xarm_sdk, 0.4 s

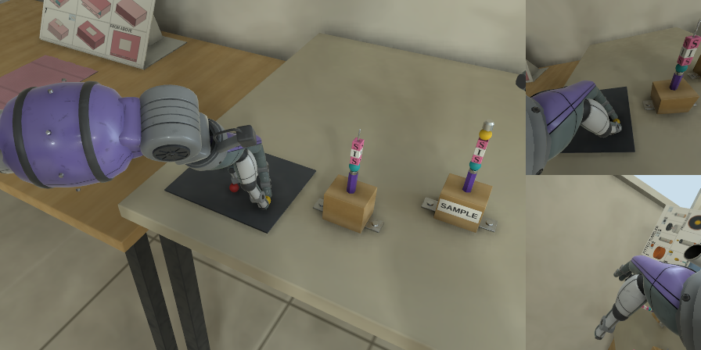R 488 -339 334, 78 61 12, 62 -78 -10, 96, tips 15 -12 123, 21 106 124, 4 106 125, -13 107 122. L 620 -37 22, 0 -35 -94, -99 -10 4, 1, tips 15 -35 125, 16 -58 126, 6 -44 68, -10 -41 60. Camera 130 -214 500, 72 26 -64, 32 -95 -3
right.set_servo_cartesian([487.9, -338.7, 334.0, -39.3, -81.3, -102.3])
right.set_gripper_position(850)
right.move_thumb(15.0, -12.0, 123.1)
right.move_index(21.1, 105.7, 124.2)
right.move_middle(4.0, 106.2, 125.3)
right.move_ring(-12.5, 106.7, 121.6)
left.set_servo_cartesian([620.4, -36.9, 21.9, 177.4, -20.2, -83.3])
left.set_gripper_position(12)
left.move_thumb(15.0, -35.0, 124.9)
left.move_index(15.7, -58.4, 126.0)
left.move_middle(6.0, -44.5, 67.7)
left.move_ring(-9.8, -41.1, 59.7)

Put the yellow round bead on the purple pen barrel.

right.set_servo_cartesian([487.8, -338.7, 334.2, -39.3, -81.3, -102.3])
left.set_servo_cartesian([622.4, -47.3, 82.3, 177.7, -20.1, -85.8])
left.set_gripper_position(0)
left.move_thumb(15.9, -42.8, 123.0)
left.move_index(16.6, -52.3, 123.8)
left.move_middle(5.9, -44.3, 67.3)
left.move_ring(-9.8, -41.2, 59.6)
